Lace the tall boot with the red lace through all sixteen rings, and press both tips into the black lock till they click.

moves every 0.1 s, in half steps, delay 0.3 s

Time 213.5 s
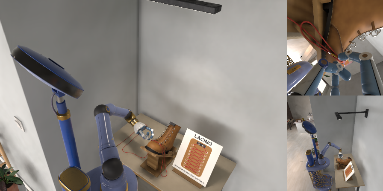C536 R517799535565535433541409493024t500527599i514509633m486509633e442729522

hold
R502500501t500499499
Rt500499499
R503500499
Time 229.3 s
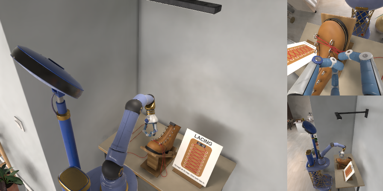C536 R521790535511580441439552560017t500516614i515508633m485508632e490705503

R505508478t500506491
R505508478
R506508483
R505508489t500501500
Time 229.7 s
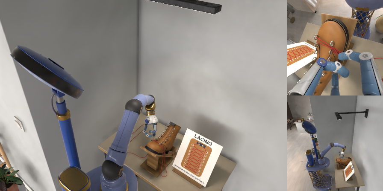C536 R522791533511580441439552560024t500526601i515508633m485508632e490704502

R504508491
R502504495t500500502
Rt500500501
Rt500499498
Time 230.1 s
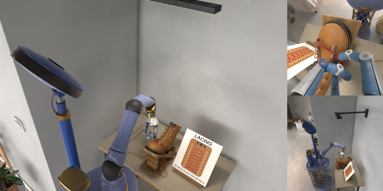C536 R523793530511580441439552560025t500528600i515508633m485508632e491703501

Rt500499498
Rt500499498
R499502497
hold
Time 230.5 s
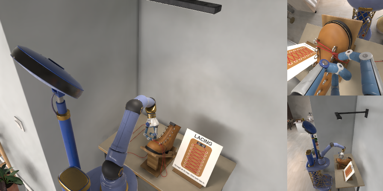C536 R523793530511580441439552560025t500527599i515508633m485508632e491703501

R499502497
R501502498t500501501
hold
Rt500501502
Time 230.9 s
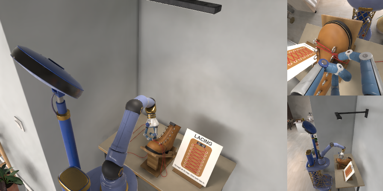C536 R523793530511580441439552560024t500527598i515508632m485508632e491703501

hold
Rt500499498
Rt500499498
Ri496498501m504498501
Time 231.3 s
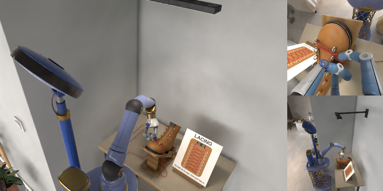C536 R523793530511580441439552560025t500528600i515508632m485508632e491703501

hold
Ri496498501m504498501
Ri496497501m504498501
R501500498t500501501i496497501m505497500
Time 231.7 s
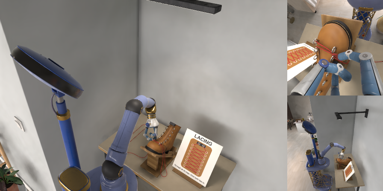C536 R523793530511580441439552560021t500527598i513507633m488507633e491703501

Rt500501502i496497501m505497500
Rt500501502i495497500m506497498
Ri495497499m506497497
Rt500499498i494497498m506496496
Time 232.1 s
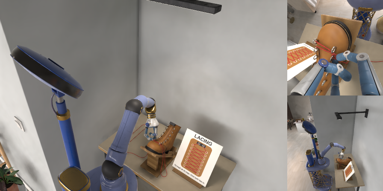C536 R522793530511580441439552560016t500528599i509506634m492504634e490703501

Rt500499499i494497498m506496497
Rt500499498m507496496
Ri494497497
hold
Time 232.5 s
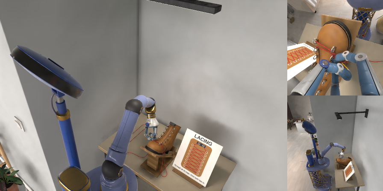C536 R522793530511580441439552560013t500527599i508504634m493503635e490703501

Rt500500501m507496495
Ri495498500m506497498
Rt500501502i492496494m508496494
Rt500501502
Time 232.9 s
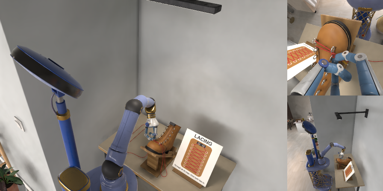C536 R522793530511580441439552560013t500527598i508504634m494503635e490703501

Ri492496494
Rt500499499i492497494m508497494
Rm509498494
hold
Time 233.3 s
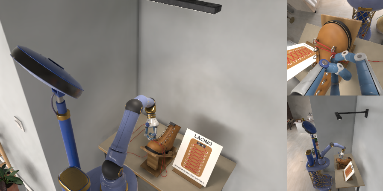C536 R522793530511580441439552560012t500528601i508503634m494502634e490703501

Rt500500499
hold
hold
R499500502t500500501i491497494
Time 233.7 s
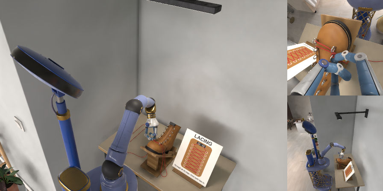C536 R522793530511580441439552560011t500527599i508503633m495502634e490703501

R494498508t500501502
R492498514m509498494
R491498516i491498494
Rt500499498
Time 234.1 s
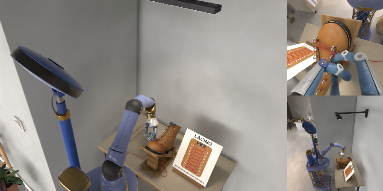C536 R522793531511580441439552560011t500527599i508502633m495501634e490703501

R497500501t500499499
R498500499t500499499
Rt500500499
hold
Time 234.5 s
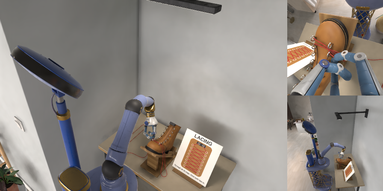C536 R521793533511580441439552560011t500527599i508501633m495501633e490704502

Rt500501500
Rt500500501
Rt500500502
Rt500500502
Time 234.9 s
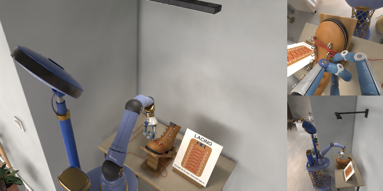C536 R521793533511580441439552560011t500527598i508501633m495501633e490704503

hold
Rt500500498
R493498506t500499498
R483494514
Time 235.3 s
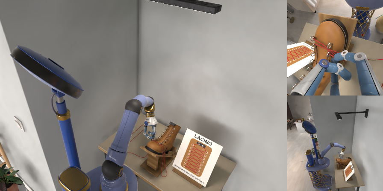C536 R521793533511580441439552560011t500528600i508501633m495501634e490704503

R476490520
R473486521502500501500
R470476522511494505500t500501500
R467464525523486512500t500501501
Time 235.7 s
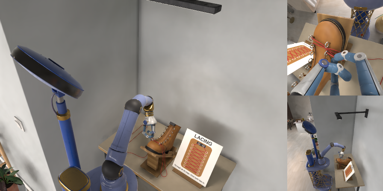C536 R517792535511580441439552560011t500527598i508501633m495501633e489705504

R463452523532480517500
R463444523537478519500t500501502
R462432516536482516500t500500501
R460414511530490511500t500499499i491498494
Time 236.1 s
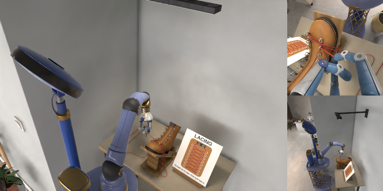C536 R510785541510589455430539560011t500528599i508501633m495501633e486698497

R461400504526496505500
R461396498525498503500t500499498
R461394494523500502500
R462392492523500502500
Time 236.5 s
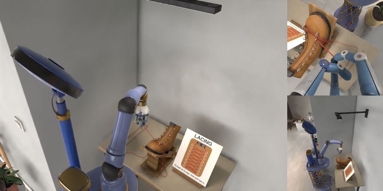C536 R502768544506597477422519560011t500527599i508501633m495500633e480687482

R464394493523500502500
R464394493522500501500t500501501i491498494
R463392494523500502500t500501502
R463394494523500504500t500501502
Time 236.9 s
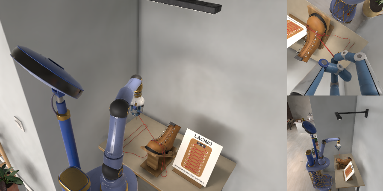C536 R494745543506600496422507562011t500527598i508501633m495500633e472680467

R464394493523500502500
R464396493522500501500t500499498
R464396493523498502500t500499498
R467394492527498503500i491498494
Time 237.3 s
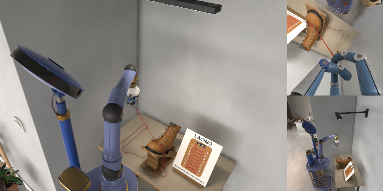C536 R486722542505599513422496562011t500528600i508501633m495500633e466678456

R470392489531500503500
R472392485536500503500
R474396484540498505500
R474394484540498505500t500501501
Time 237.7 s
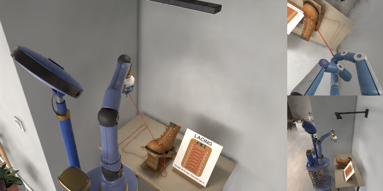C536 R478699540504594533421483559011t500527598i508501633m495500633e462677449

R474394484540500503500t500501502
R472394483540500503500t500501502
R472394483540498503500
R474394484541498505500t500499498
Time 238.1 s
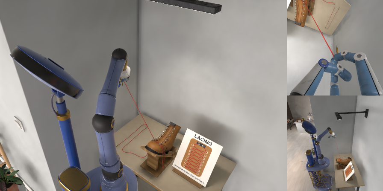C536 R472676537502581558422465551011t500528599i508501633m495500633e458678441

R475394487541498505500t500499499
R473394486540498503500t500499498
R473396486540498503500
R476394485542498504500
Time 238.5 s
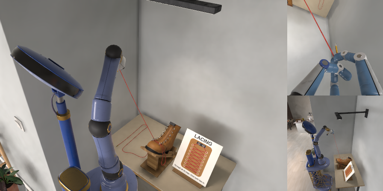C536 R466653534499561580422449537011t500527599i508501632m495500633e455678436

R477394483547498508500t500500501
R480394480552496512500
R483396479553492513500t500501502
R485396480555492514500t500501502i491499494
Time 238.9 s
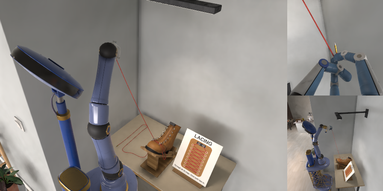C536 R460630531496534594424438519011t500527598i508501632m495500633e455679433

R484396482557492515500
R485396480557492515500t500499498
R485396480555492514500t500499498
R486396483555492514500
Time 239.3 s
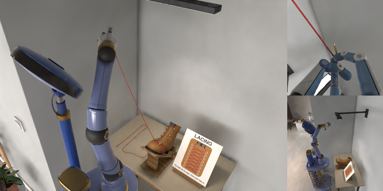C536 R456606526489495599430430489011t500528601i508501632m495500633e454680426

R485396485557492515500t500500499
R484398486555494514500
R485416489547494512500t500500501
R488438492535496509500
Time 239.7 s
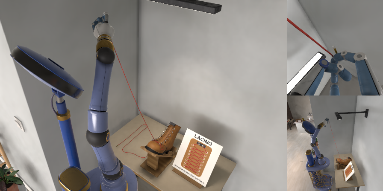C536 R452582521485456589439434457010t500527598i508501632m495500633e456680426

R493462497522498505500t500500502
R496484500510498502500t500501502i491499494
Rt500501501
R501500503502500501500t500500498
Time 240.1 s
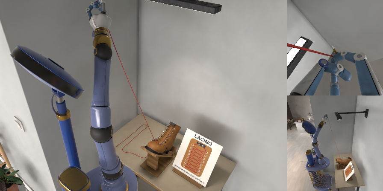C536 R450568518487434574444443440010t500527599i507501632m495500633e459679431

Rt500499498
hold
Rt500500499
hold
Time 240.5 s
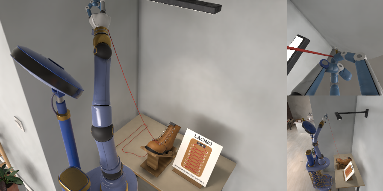C536 R450567519487433573445444438011t500527599i507501632m495500633e459679431

Rt500500501
Rt500500501
Rt500500502
Rt500501502
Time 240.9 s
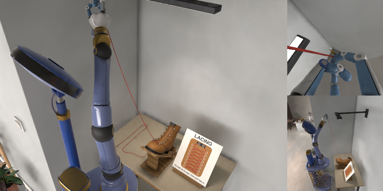C536 R450567519487433573445444438011t500527598i507501632m495500633e459679431

hold
Rt500500498
Rt500499498
hold
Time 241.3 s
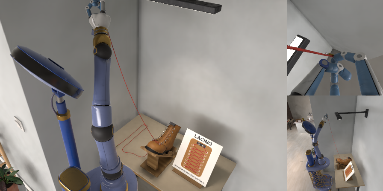C536 R450567519487433573445444438011t500528601i507501632m495500633e459679431

Rt500499499
hold
Rt500501500
Rt500501501
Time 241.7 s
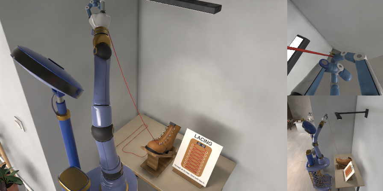C536 R450567519487433573445444438010t500527598i507501632m495500633e459679431

Rt500501502
Rt500500502
hold
Rt500499498
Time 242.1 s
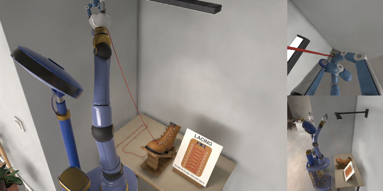C536 R450567519487433573445444438011t500528599i507501632m495500633e459679431

Rt500499498
R506512507495502498500
R516530518486506492500t500500499
R529550528477510488500
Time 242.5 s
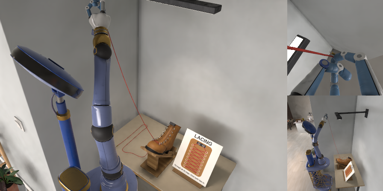C536 R450567519487433573445444438010t500527599i507501632m495500633e459679431

R539566540470512484500t500501500
R546576545464514482500t500500501
R545578546464514482500t500500502
R544580548463516481500t500500502
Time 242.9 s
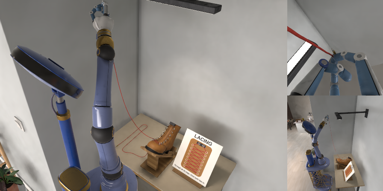C536 R455578525487446583436440451011t500527598i507501632m495500633e460679428

R544580548463516481500
R546580549463516481500t500500498
R545578546463516481500
R543578546463514481500
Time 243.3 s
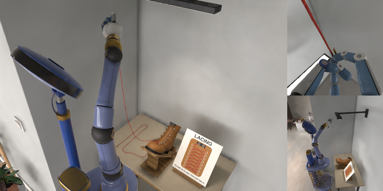C536 R465595535491471595424440474011t500527600i507501632m495500633e460679429

R542578547463514481500
R541576549464516482500
R541578549464516482500t500500501
R540578547464516482500
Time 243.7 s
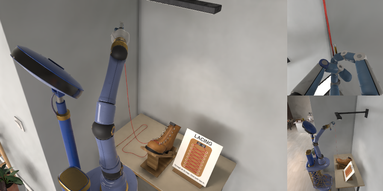C536 R475613546499498600414448498011t500527598i507501632m495500633e460678435

R542580547463516481500t500500502
R541580549463514479500t500501502
R540580549465510480500
R539582544469504482500t500500498
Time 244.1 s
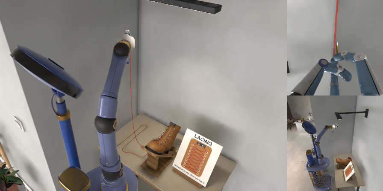C536 R485633557514526596409465523011t500527599i507501632m495500633e462677444

R538586541472496485500t500499498
R537588539473490486500
R536588538473490486500
R536590536474490484500
